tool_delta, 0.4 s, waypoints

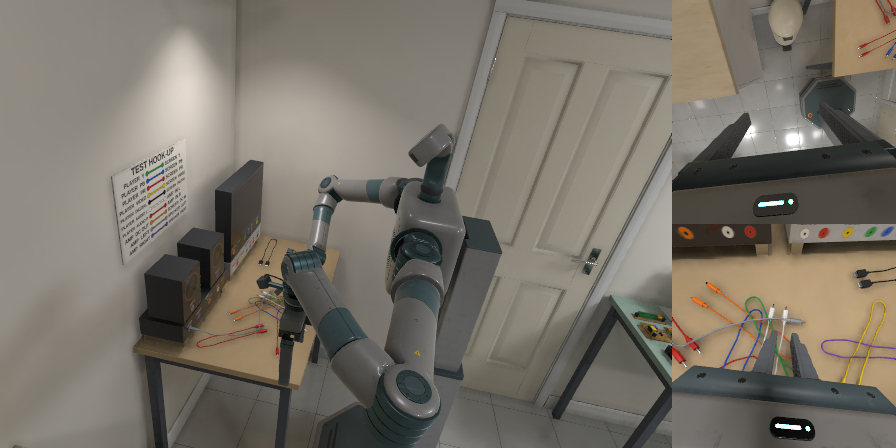R -100 1065 1393, -50 84 23, 41 0 91, 25. L -9 743 716, 0 100 0, 16 0 99, 128. Base. Camera 1918, 6 46 89, 99 -13 0

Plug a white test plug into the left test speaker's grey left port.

R541499543500500500495 L500500500 B500500500
